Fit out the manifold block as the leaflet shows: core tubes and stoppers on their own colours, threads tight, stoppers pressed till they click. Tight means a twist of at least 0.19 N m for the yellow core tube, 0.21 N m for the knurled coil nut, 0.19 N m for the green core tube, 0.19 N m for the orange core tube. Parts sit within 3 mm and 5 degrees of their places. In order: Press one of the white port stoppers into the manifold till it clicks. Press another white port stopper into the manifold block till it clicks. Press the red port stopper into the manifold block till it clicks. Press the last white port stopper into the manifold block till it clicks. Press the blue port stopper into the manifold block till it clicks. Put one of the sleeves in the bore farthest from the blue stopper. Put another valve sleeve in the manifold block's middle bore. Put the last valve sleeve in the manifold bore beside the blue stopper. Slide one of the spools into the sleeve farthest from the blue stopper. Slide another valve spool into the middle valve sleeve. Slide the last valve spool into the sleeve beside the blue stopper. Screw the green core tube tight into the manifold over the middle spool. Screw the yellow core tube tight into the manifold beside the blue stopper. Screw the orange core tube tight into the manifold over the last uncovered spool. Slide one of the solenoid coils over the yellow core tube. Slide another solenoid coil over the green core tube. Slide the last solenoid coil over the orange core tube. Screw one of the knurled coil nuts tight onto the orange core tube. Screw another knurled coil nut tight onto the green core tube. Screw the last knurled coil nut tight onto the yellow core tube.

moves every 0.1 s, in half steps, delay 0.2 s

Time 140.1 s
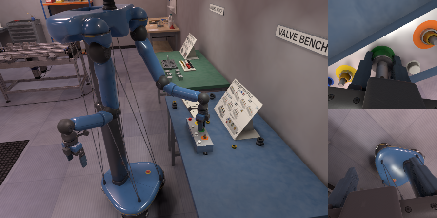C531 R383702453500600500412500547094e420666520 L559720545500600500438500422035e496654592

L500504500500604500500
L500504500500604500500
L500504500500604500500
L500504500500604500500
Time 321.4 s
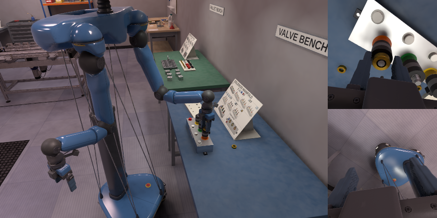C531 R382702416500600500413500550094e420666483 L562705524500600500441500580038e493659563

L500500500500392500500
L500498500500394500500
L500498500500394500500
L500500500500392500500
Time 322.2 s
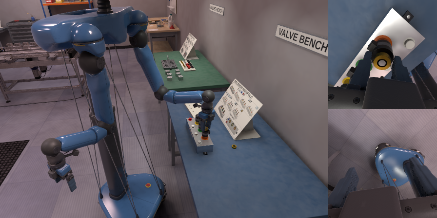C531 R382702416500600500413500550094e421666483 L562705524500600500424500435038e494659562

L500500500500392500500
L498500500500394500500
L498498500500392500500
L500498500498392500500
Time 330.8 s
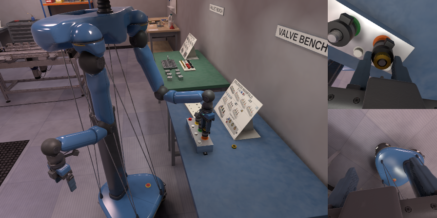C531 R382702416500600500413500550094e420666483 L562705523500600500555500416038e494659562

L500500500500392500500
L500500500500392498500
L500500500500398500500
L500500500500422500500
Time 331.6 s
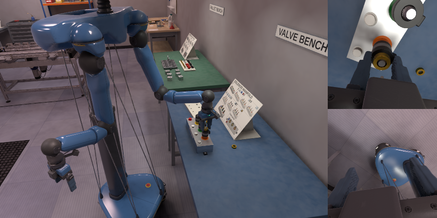C531 R382702416500600500413500550094e420666483 L562705524500600500591500542038e493659563

hold
L500500500500500500462
hold
hold
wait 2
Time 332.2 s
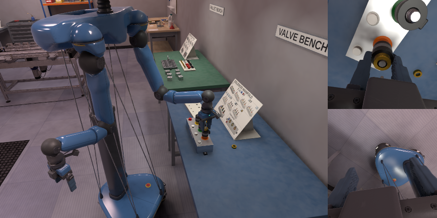C531 R382702416500600500413500550094e420666483 L562705524500600500589500545038e493659563

hold
L500500500500524500500
L500500500500566500500
L500500500500594500500
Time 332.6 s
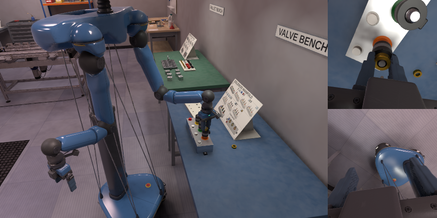C531 R382702416500600500413500550094e420666483 L562705524500600500591500542027e493659563

L500498500500602500500
L498498500500602500500
L498498500500602500500
L498498500500602500500
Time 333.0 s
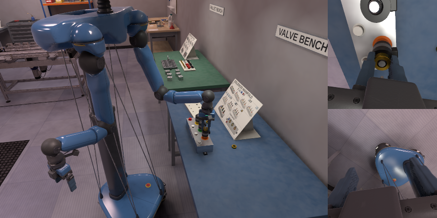C531 R382702416500600500413500550094e420666483 L562705524500600500597500474027e493659563

L498498500500602500500
L498498500500604500500
L498498500500604500500
L498498500500602500500
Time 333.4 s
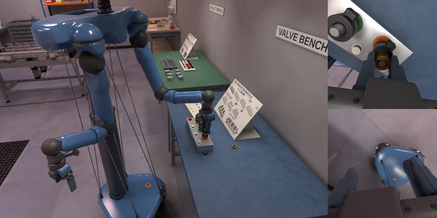C531 R382702416500600500413500550094e421666483 L562705524500600500550500414027e494659563

L498498502500602500500
L498498502500604500500
L498498502500602500500
L498498502500602500500
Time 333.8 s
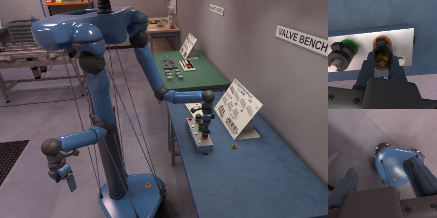C531 R382702416500600500413500550094e421666483 L562705523500600500474500403027e494659562

L498498502500602500500
L498498502500602500500
L498498502500602500500
L498498502500602500500
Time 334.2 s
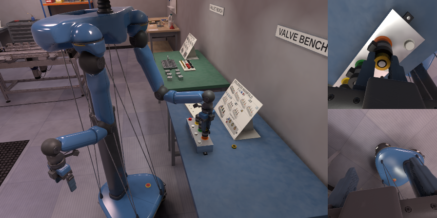C531 R382702416500600500413500550094e420666483 L562705523500600500414500450027e494659562

L498498504500604500500
L499498504500604500500
L499498504500602500500
L500498502500602500500
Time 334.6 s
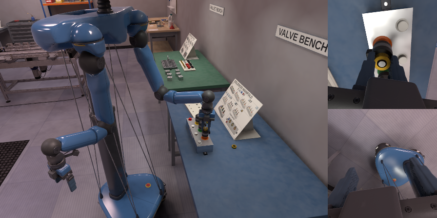C531 R382702416500600500413500550094e420666483 L562705523500600500403500526027e494659562

L500498502500602500500
L500498502500602500500
L500498502500602500500
L500498502500602500500
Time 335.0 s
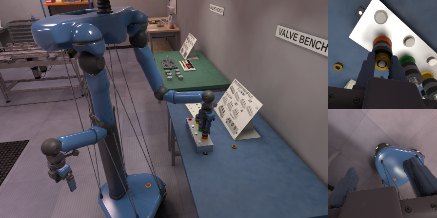C531 R382702416500600500413500550094e420666483 L562705523500600500450500587027e494659562

L500498502500602500500
L500498502500578500500
L500498502500538500500
hold
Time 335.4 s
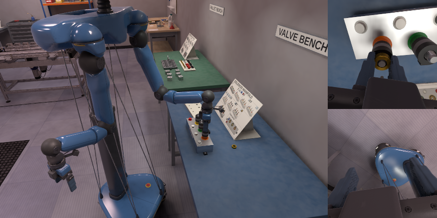C531 R382702416500600500413500550094e420666483 L562705523500600500523500597027e493659563

hold
L500498500500500500514
L500498500500500500511
hold
hold
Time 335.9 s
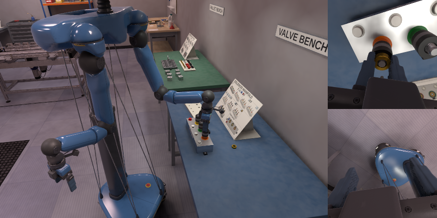C531 R382702416500600500413500550094e421666483 L562705523500600500533500595027e493659563

hold
hold
L500500500500492500500
L500500502500454500500
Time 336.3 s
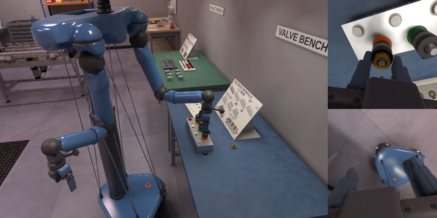C531 R382702416500600500413500550094e421666483 L562705524500600500532500595038e493659563

L500498502500412500500
L500498500500394500500
L500500500500392500500
L500500500500392500500
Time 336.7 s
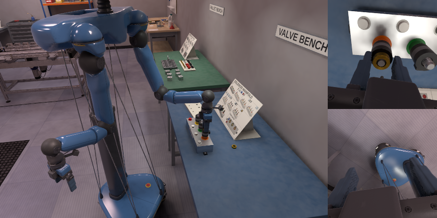C531 R382702416500600500413500550094e420666483 L562705524500600500488500599038e493659563

L500500500500392500500
L500500500500392500500
L498500500500392500500
L498498500500392500500
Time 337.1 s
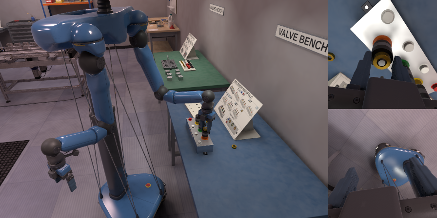C531 R382702416500600500413500550094e420666483 L562705524500600500418500558038e494659563

L500498500500392500500
L500500500500392500500
L500500500500392500500
L500500500500392502500
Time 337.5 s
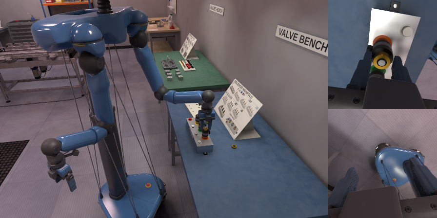C531 R382702416500600500413500550094e421666483 L562705524500600500402500479038e493659562

L500500500500392502500
L500500500500392500500
L500500500500392500500
L500498500500392500500
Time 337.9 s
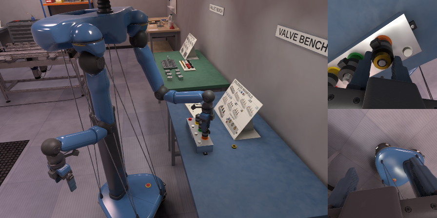C531 R382702416500600500413500550094e420666483 L562705524499600500449500414038e494658562

L500498502500392500500
L500500500500392500500
L500500500500392500500
L500500500500392500500
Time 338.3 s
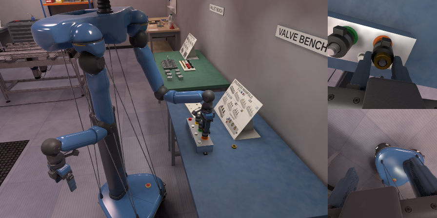C531 R382702416500600500413500550094e420666483 L562705524499600500530500404038e494659563

L498500500500396500500
L498500500500422500500
L500500500500452500500
L500500500500476500500
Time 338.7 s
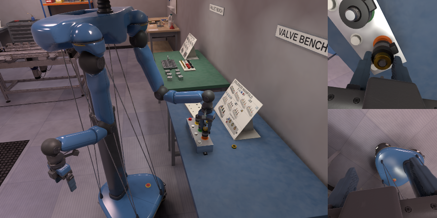C531 R382702416500600500413500550094e420666483 L562705523500600500588500453038e494659563

hold
hold
L500500500500500500462
hold
hold
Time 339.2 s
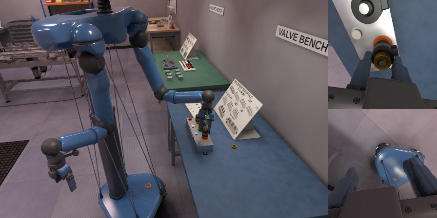C531 R382702416500600500413500550094e420666483 L562705523500600500595500468038e494659563

hold
hold
hold
L500500502500508500500
L500500502500544500500
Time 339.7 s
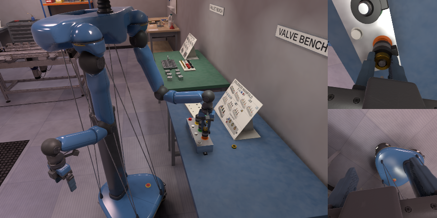C531 R382702416500600500413500550094e421666483 L562705523500600499595500468027e494659563

L500500502500582500500
L500500502500600500500
L500500502500602500500
L498500502500602500500
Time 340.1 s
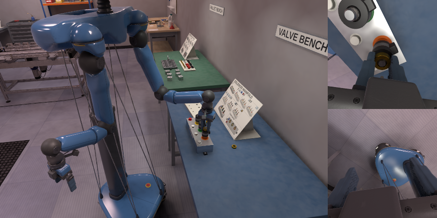C531 R382702416500600500413500550094e421666483 L562705523500600499579500439027e494659563

L498500502500602500500
L500500502500602500500
L500500502500604500500
L498500502500604500500
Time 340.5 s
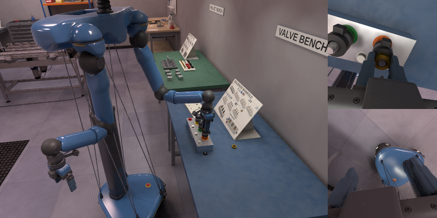C531 R382702416500600500413500550094e421666483 L562705523500600500514500401027e494659563

L500498502500602500500
L500498502500602500500
L498498502500602500500
L498498502500602500500
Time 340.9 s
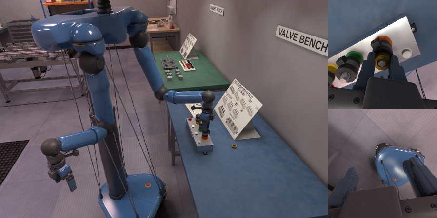C531 R382702416500600500413500550094e421666483 L562705523500600500439500421027e494659562

L500498502500602500500
L500498502500602500500
L498498502500602500500
L498498502500602500500
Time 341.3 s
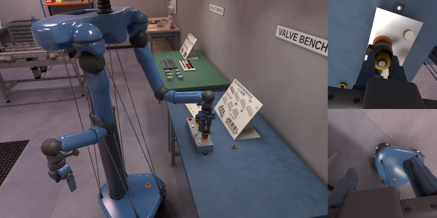C531 R382702416500600500413500550094e421666483 L562706523500600500401500487027e494659562

L500498502500604500500
L500498502500604500500
L498498502500602500500
L500498502500602500500
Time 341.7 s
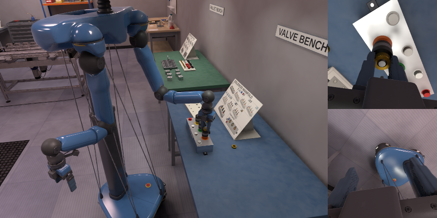C531 R382702416500600500413500550094e421666483 L562706523500600500421500561027e493659563

L500498502500602500500
L498498502500602500500
L498498502500596500500
L500498502500560500500
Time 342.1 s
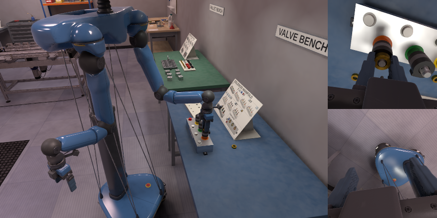C531 R382702416500600500413500550094e421666483 L562706523500600500487500599027e493659563

hold
hold
hold
L500498502500500500515
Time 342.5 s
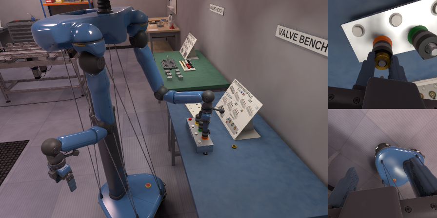C531 R382702416500600500413500550094e421666483 L562706523500600500532500595027e493659563

L498498502500500500511
hold
L500498500
L500498500500492500500
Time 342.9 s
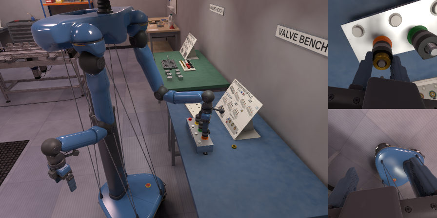C531 R382702416500600500413500550094e421666483 L562706524500600500533500594041e493659563

L500500500500454500500
L500500500500412500500
L500500500500394500506
L500498500500392500500
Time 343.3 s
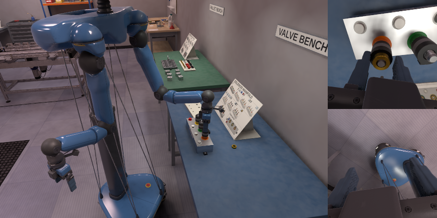C531 R382702416500600500413500550094e420666483 L562705524500600500508500600042e493659563

L500498500500392500500
L500500500500392500500
L500500500500392500500
L500500500500392500500
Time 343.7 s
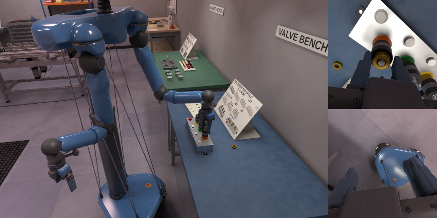C531 R382702416500600500413500550094e420666483 L562705524500600500432500574038e493659563

L500500500500392500500
L500500500500392502500
L500498500500392502500
L500498500500392500500
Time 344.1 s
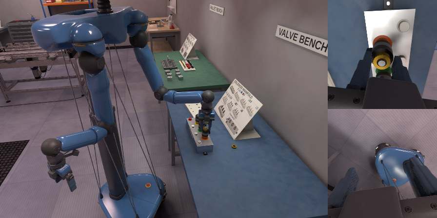C531 R382702416500600500413500550094e420666483 L562706524500600500400500500038e493659563

L500500500500392500500
L498500500500392500500
L498500500500392500500
L500500500500392500500
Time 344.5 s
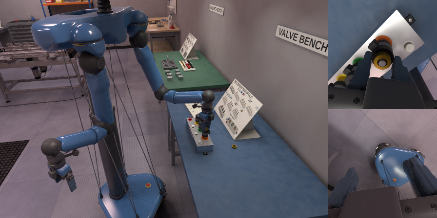C531 R382702416500600500413500550094e421666483 L562705524500600500433500426038e494659562

L500500500500390500500
L500498500500392500500
L500500500500392500500
L500500500500392500500
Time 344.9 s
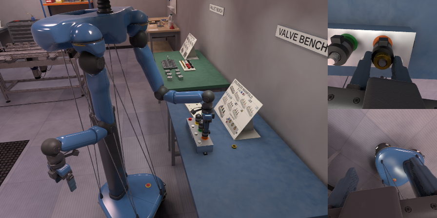C531 R382702416500600500413500550094e420666483 L562705524500600500509500400038e494659562

L500500500500392500500
L500498500500396500500
L500500500500422500500
L500500500500452500500
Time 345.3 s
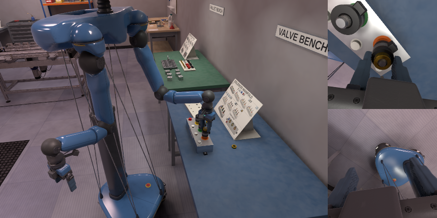C531 R382702416500600500413500550094e420666483 L562705523500600500579500439038e494659562

L500500502500476500500
hold
hold
hold
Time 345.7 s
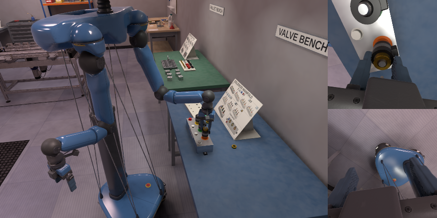C531 R382702416500600500413500550094e420666483 L562705524500600500595500468038e494659563

L500500500500500500462
hold
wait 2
L498500500
hold
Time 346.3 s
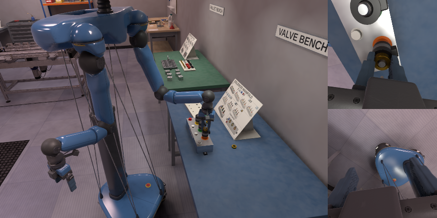C531 R382702416500600500413500550094e420666483 L562706524500600500595500468027e494659563

L498500500500524500500
L498500500500566500500
L498500500500594500500
L498500500500602500500
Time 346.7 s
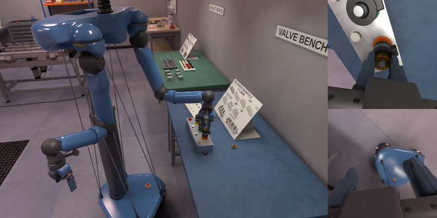C531 R382702416500600500413500550094e421666483 L562706524500600500589500454027e494659563

L498500500500602500500
L498500500500602500500
L498500500500604500500
L498500502500604500500
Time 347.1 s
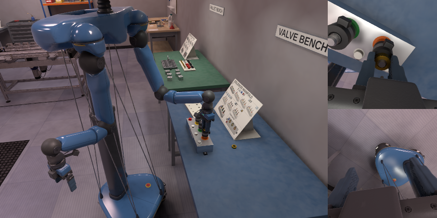C531 R382702416500600500413500550094e421666483 L563706523500600500533500405027e494659562

L498500502500602500500
L498500502500602500500
L498500502500604500500
L498500502500604500500
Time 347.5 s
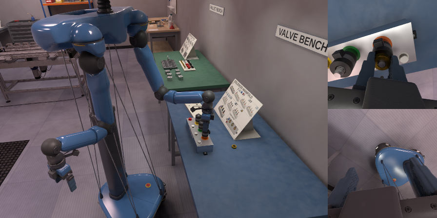C531 R382702416500600500413500550094e421666483 L563706523500600500456500410027e494659562

L498500502500602500500
L498498502500602500500
L498498504500604500500
L498498504500604500500
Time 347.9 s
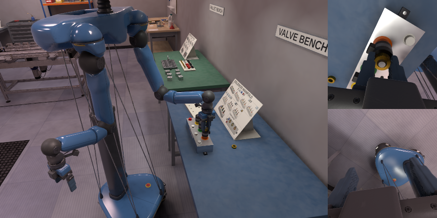C531 R382702416500600500413500550094e420666483 L562706523500600500405500467027e494659562

L499498504502602500500
L499498504502602500500
L499498504500602500500
L500498502500602500500
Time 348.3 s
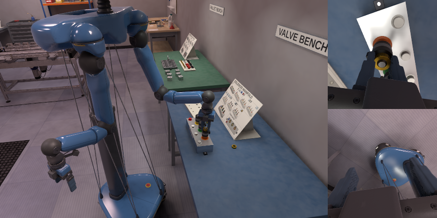C531 R382702416500600500413500550094e420666483 L562706523500600500410500544027e493659562

L500498502502580500500
L500498502500538500500
L500498502500510500500
hold
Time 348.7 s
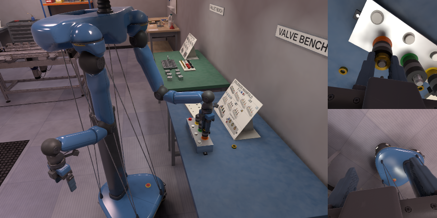C531 R382702416500600500413500550094e421666483 L562706523500600500454500589027e493659562

hold
L500498502500522500500
L500498502500542500500
L500498502500530500500
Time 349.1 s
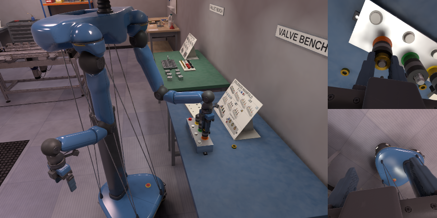C531 R382702416500600500413500550094e420666483 L562706523500600500458500591027e493659563

hold
L500498502500504500500
hold
hold
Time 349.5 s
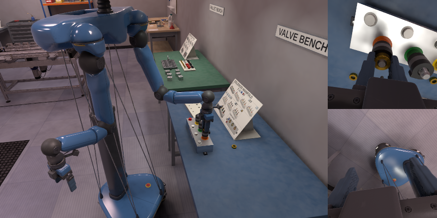C531 R382702416500600500413500550094e420666483 L562706523500600500473500596027e493659563

L500498502500516500500
L500498502500526500500
L500498502500520500500
hold
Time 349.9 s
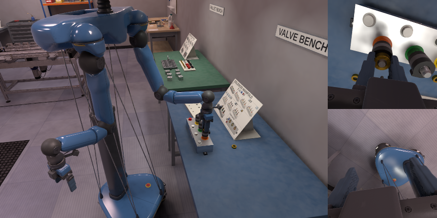C531 R382702416500600500413500550094e421666483 L562706523500600500480500598027e493659563

hold
L498498502500502500520
hold
hold
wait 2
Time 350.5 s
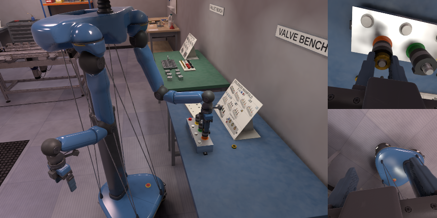C531 R382702416500600500413500550094e421666483 L562706523500600500486500599028e493659563

hold
L500498500
L500492498
L502484498
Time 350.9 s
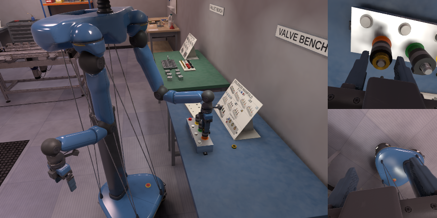C531 R382702416500600500413500550094e421666483 L562705524500600500486500599048e493659563

L500478500
L500474502500498500500
L501476506500488500500
L504478515500474500500
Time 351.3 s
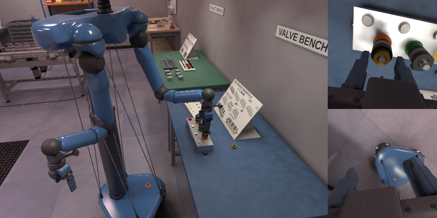C531 R382702416500600500413500550094e420666483 L562702524500600500486500599048e494659562

L505482525502454500500
L508486533500436500500
L511488542500422500500
L512488548500412500500
